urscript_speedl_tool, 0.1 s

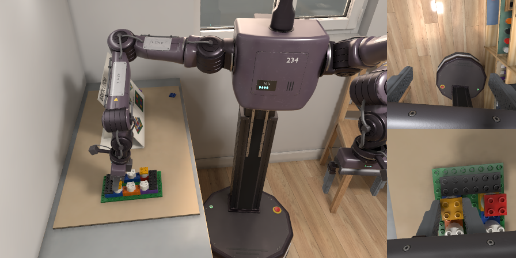R -277 858 769, -24 97 -3, -13 0 99, 31. L 400 617 534, 0 100 0, -100 0 6, 110. Base. Camera 1730, 0 62 78, 100 0 0

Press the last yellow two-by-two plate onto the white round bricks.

speedl(in_tool([-0.003, 0.000, 0.017, 0.00, 0.00, 0.00]), a=5) # right
rq_move(254) # right
speedl(in_tool([0.000, 0.000, 0.000, 0.00, 0.00, 0.00]), a=5) # left
rq_move(0) # left
set_base([0.000, 0.000, 0.00])
